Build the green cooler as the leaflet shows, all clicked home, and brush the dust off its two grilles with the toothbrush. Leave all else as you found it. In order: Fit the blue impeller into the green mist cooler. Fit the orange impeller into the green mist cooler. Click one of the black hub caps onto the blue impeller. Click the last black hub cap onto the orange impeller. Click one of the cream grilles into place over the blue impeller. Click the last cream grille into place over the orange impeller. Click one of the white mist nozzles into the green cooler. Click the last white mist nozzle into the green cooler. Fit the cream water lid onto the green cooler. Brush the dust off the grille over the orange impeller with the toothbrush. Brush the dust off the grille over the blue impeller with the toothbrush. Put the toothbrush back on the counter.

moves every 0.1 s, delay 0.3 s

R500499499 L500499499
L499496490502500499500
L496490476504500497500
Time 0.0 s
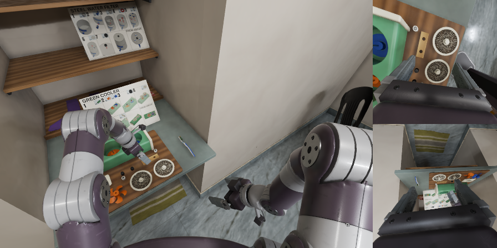C543 R531661326452574547430500428094e554551285 L446680379529595511560491421094e438574325

L494484464506500495500
L493481456508500494500
L493480451509500493500
L493480450509500493500
L492480451508500493500
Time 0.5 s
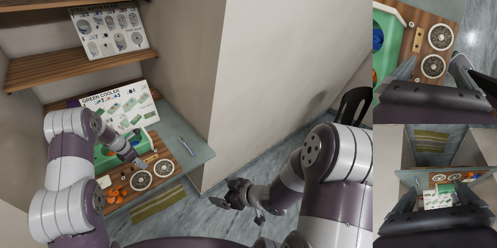C543 R531661326452575547430500428094e554551285 L444676368534592517560493420094e435568318

L492480451508500493500
L494482456507500494500
L495485464506500495500
L497490476
L499496489501501498500
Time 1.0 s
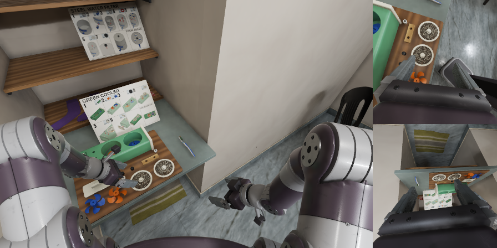C543 R531661326452575547430500428094e554551286 L439664340545582534560500420094e430555293

hold
L501500501499500500500
L501500500
hold
R501500500
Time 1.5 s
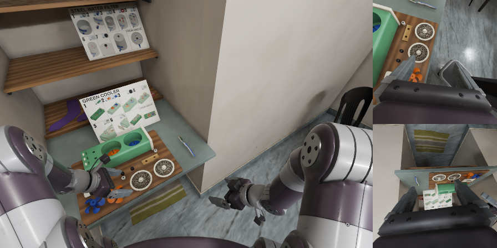C543 R531661326452575547430500428094e554551286 L438661334548579537560500420094e429554288

R503501503500503500500
R507501507499506499500
R511502512498510498500
R515504517497515498500
R519505520496519498500e498501507
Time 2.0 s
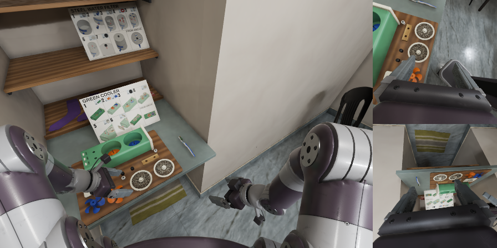C543 R532662328455575548427500432094e554551286 L438662334548580536560500420094e429554288

R522505522495522499500e498501509
R524505523494526500500e496501510
R524506521493530500500e494500510 Le500500500
R523506519492533502500e493502510
R520506516492535504500e492502511 Le500500499
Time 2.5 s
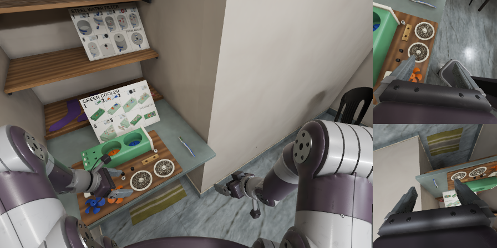C543 R543665339475580554407497463094e553552290 L438662334548580536560500420094e429554288

R515507512491537506500e491503511
R508508509490538509500e489503512 Le500500499
R498508505490539512500
R489508503491539514500
R479508501490539517500
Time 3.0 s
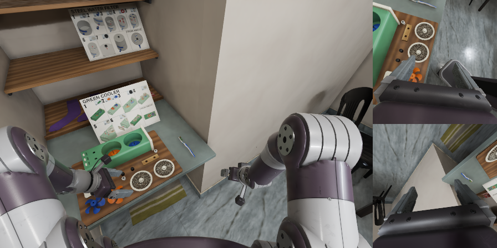C543 R551669347499587549403487522094e550553295 L438662334548580536560500420094e429554288

R469507501490538519500
R459505501491537521500
R452502503491535523500
R447499505491533524500
R444495507492530525500
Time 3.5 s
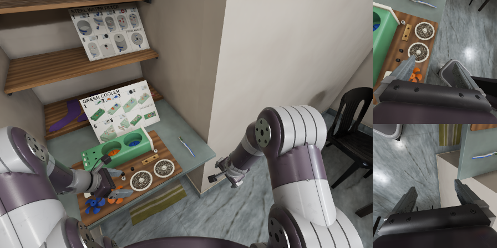C543 R538674348498596529457473586094e541556303 L438663334548580536560500420094e429554288

R444492510493527525500
R447489512494524524500
R451488512495522522500
R457487512496519520500
R464487511497515517500
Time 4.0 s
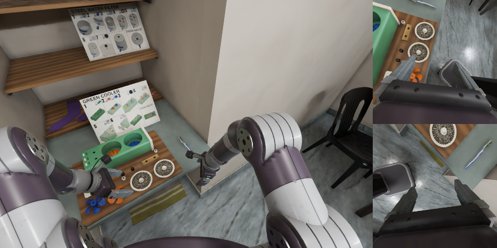C543 R511673353473593523515480597094e536560303 L438663334548580536560500420094e429554288

R472488509497512514500
R479490507498509511500
R487493505499506507500
R495496502500503504500
R500498500
